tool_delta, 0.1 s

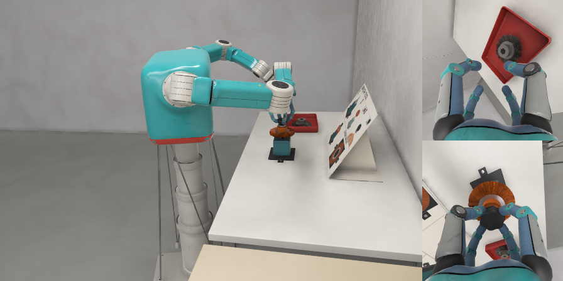R 261 545 1483, -1 100 1, -13 -1 99, 35, tips 0 -24 122, 24 0 122, 0 24 122, -25 0 122. L 352 543 1808, 65 75 14, -29 41 -87, 54, tips 0 34 123, 33 0 123, 0 -34 123, -34 0 123. Base. Camera 709, -3 38 92, 100 8 0

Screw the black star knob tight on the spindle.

R499500498500500494499t500498500i502500500m500502500r498500500 L500500500500500500501t500500500i500500500m500500500r500500500
